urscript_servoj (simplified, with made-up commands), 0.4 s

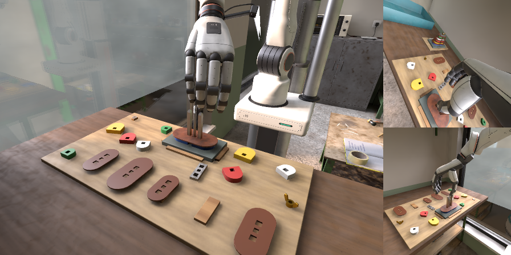R joints 18 -7 119 23 53 -82, 545 -39 172, 2 -1 -100, 88 48 1, 65, tips 21 23 176, 30 110 178, 5 110 178, -18 110 173, -39 113 155. Torso joints 459. Base. Camera 1054 184 380, -77 -44 -47, -51 86 1
servoj([0.3072, -0.1170, 2.0836, 0.4081, 0.9199, -1.4394])
rq_move(133)
set_thumb([0.021, 0.023, 0.176])
set_index([0.030, 0.110, 0.178])
set_middle([0.005, 0.110, 0.178])
set_ring([-0.018, 0.110, 0.173])
set_little([-0.039, 0.113, 0.155])
set_torso([0.459])
set_base([0.000, 0.000, 0.0000])

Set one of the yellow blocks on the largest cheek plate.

servoj([0.2595, 0.0477, 1.9660, 0.3940, 1.2484, -1.9996])
